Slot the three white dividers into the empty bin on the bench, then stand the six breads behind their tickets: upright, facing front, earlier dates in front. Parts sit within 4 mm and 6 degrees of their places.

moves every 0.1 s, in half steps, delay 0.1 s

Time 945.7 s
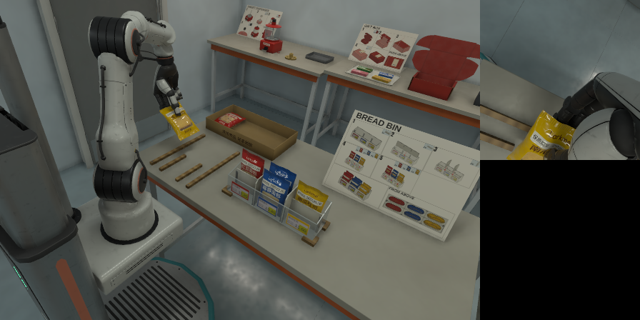C537 R443645519548574452452567556015t521545678i534581678m509582679r486558591l470556583e426556436

R567430439511524507500
R569434435511522507500
R572438433511522507500
R574444431513522505500
R578448430513522505500
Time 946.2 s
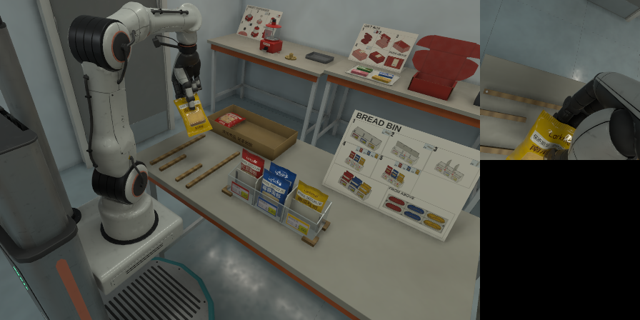C537 R461628503530584455460554574015t521545678i534581678m509582679r486558591l470556583e427552414

R578452428513522505500
R578454426514522503500
R579456424514522503500
R579460424514522503500
R583462422516524502500
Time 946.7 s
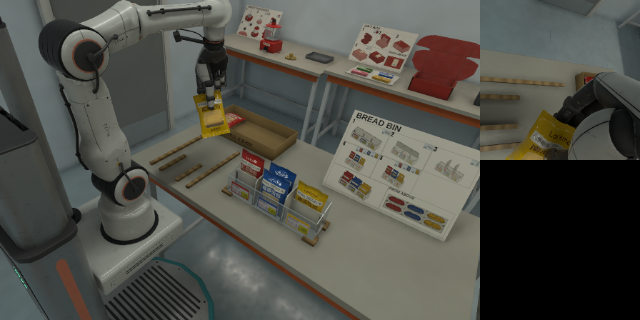C537 R481616484517592465475539589015t521545678i534581678m509582679r486558591l470556583e419552401

R581466424516522502500
R581470420516522502500
R581474422514522500500
R583476420514524500500
R581480420516524500500
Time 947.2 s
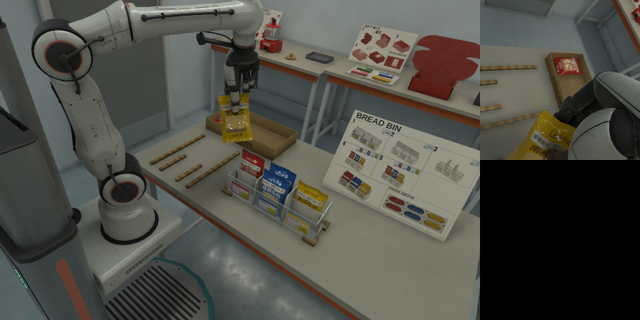C537 R502608464508598479494521598015t521545678i534581678m509582679r486558591l470556583e413553402

R581484418516524498500
R581488418516524498500
R579494420516524498500
R577500420517526496500
R577506420517526494500
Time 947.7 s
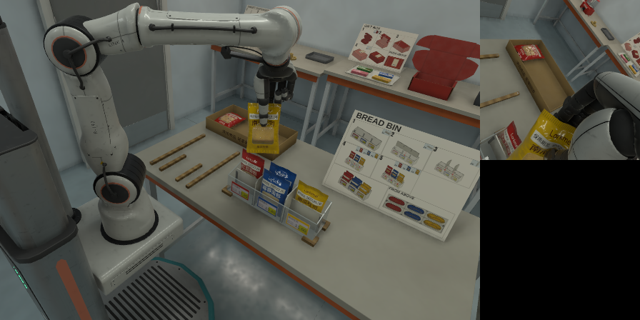C537 R524604443505600497517502599015t520545678i534581678m509582679r486558591l470556583e418552408

R577514422517528494500
R575524422517528494500
R575530422517530492500
R573534423517530492500
R568536429517528492500
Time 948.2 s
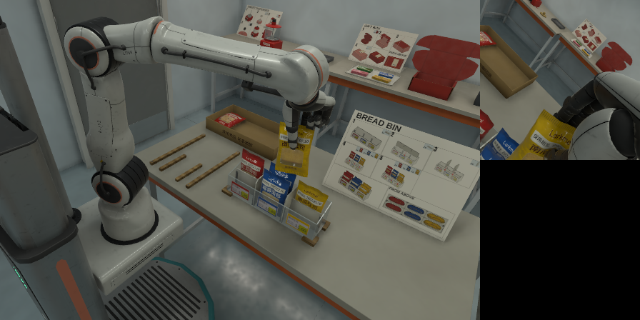C537 R545609423511599513542483589015t520545678i534581678m509582679r486558591l470556583e428552408

R559534438515526492500
R541524456509520493500
R525514475505512494500
R511506491
hold
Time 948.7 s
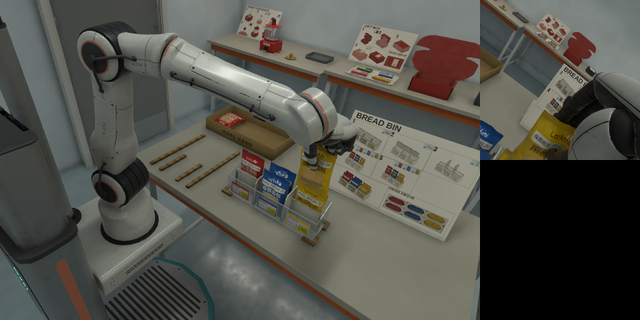C537 R557616411518596522555472578015t520545678i534581678m509582679r486558592l470556583e436553404

hold
hold
hold
hold
R498500504
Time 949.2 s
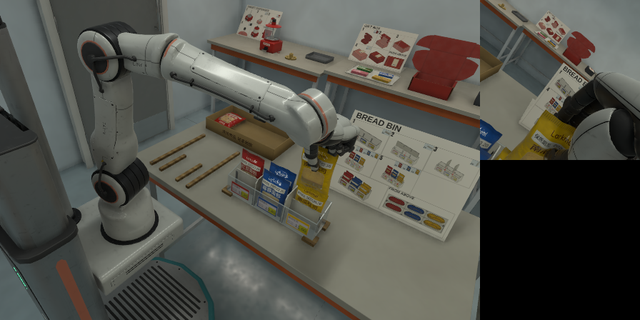C537 R557616411519596521555472579015t520545678i534581678m509582679r486558592l470556583e436553404

R496500504
hold
hold
hold
hold
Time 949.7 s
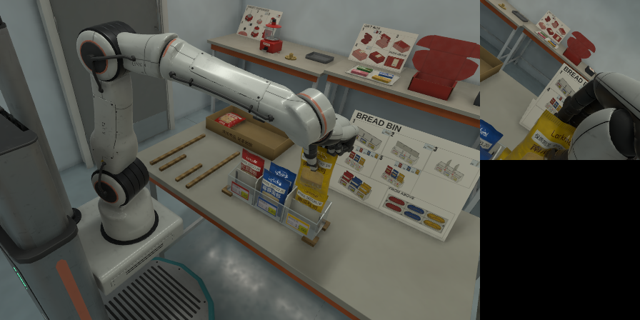C537 R557616412519596521555472579015t520545678i534581678m509582679r486558592l470556583e435553404

hold
hold
R498522498504502500500
R496548496506504501500
R498568496
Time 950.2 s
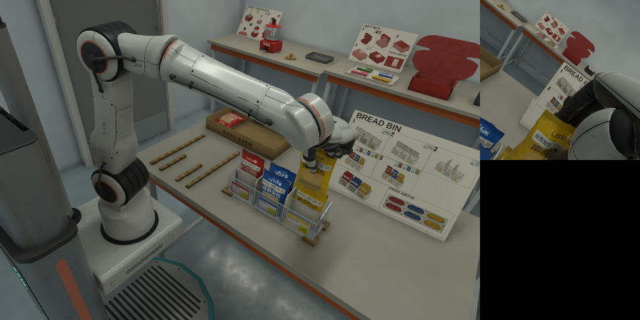C537 R557619412518596523556471578015t520545678i534581678m509582679r486558592l470556583e436553404

R498572500502502500500
R498574500
R498574500
R498572500
R498570502
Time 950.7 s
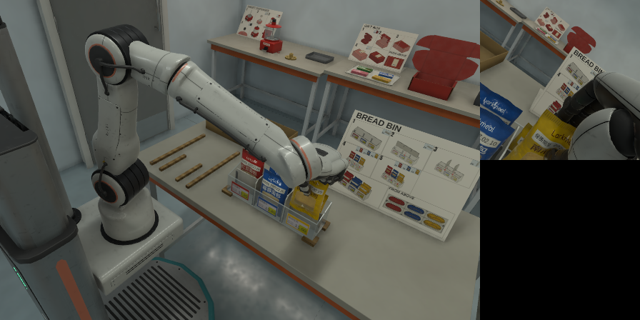C537 R557639411518595524557470576015t520545678i534581678m509582679r486558592l470556583e440553402

R498566502
R498556500
R498540500
R500524500
R498512502
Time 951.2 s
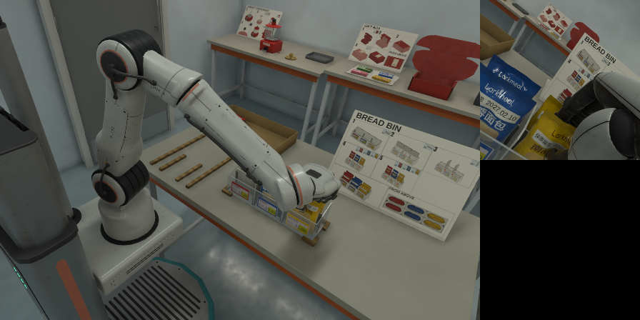C537 R557655411518595524557469576015t520545678i534581678m509582679r486558592l470556583e446555400

hold
hold
hold
hold
Rr500500501
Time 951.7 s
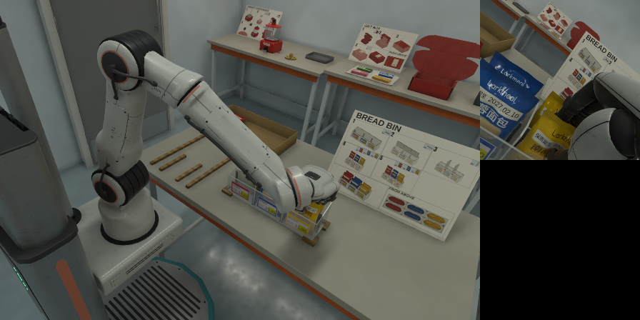C537 R557656411519595524557469576015t520545678i534581678m509582679r486558592l470556583e447555400

Rt501502499i500502500m500501499l500500501
Rt501495499i500511500m500510499r500499502
Rt501490499i500516500m500516499l500500502
Rt501490499i500515500m500515500l500500501
R500500500m500512500
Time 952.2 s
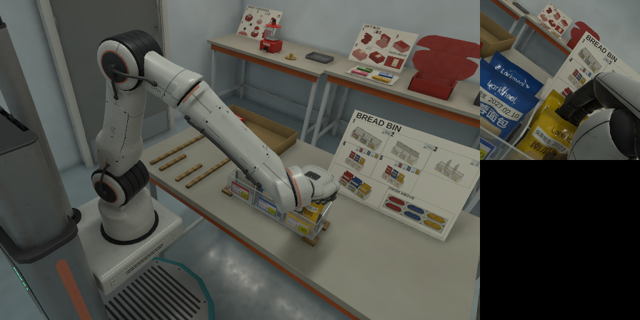C537 R557656411519595524557469576034t521538677i534594678m509593678r486557594l470555584e447555400

Ri500503500m499508500
Ri500501500
hold
Ri500501500
Rt500501500
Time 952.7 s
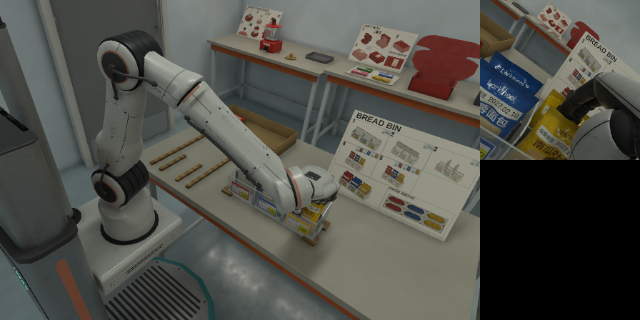C537 R557656411519595524557469576045t522533677i534599678m508601677r486557594l470555585e447555400

R498500502m501501501
R498498500
R496494498i500501500m501500501
R496488498
R496474498
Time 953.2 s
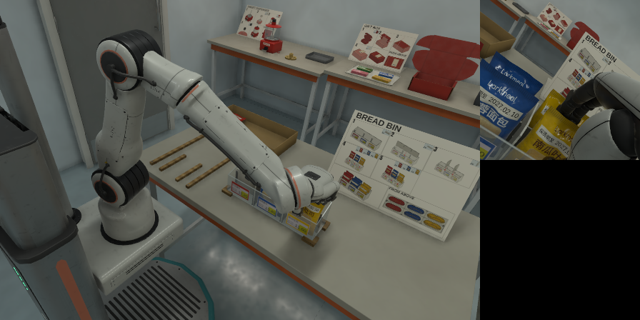C537 R556655411519595524557469576045t522534677i534599678m509601678r486557594l470555585e446555400

R498462498m500500501
R498446500i500499500m500499500
R500436502
R500436500
R498442500m500499500
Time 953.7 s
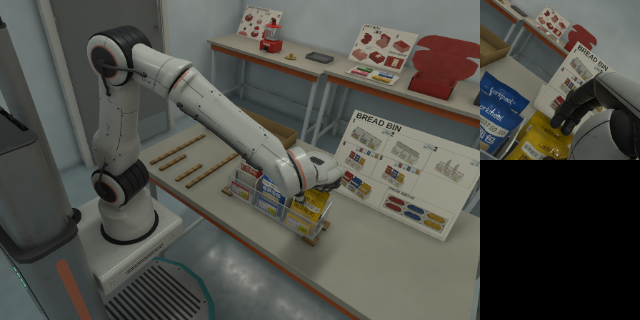C537 R556642410519595524557470576044t522534677i534599678m509600678r486557594l470555585e441554402

R498464500
R500486502
hold
hold
R498500500
